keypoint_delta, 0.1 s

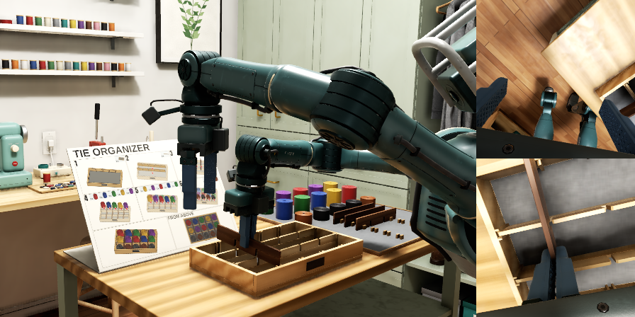R 25 367 1131, -4 100 5, 75 0 67, 4. L -61 201 875, 0 100 0, 21 0 98, 110. Base. Camera 443, 0 16 99, 100 -2 0

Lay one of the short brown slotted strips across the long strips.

R501504499503499504496499498 L500500500 B500500500
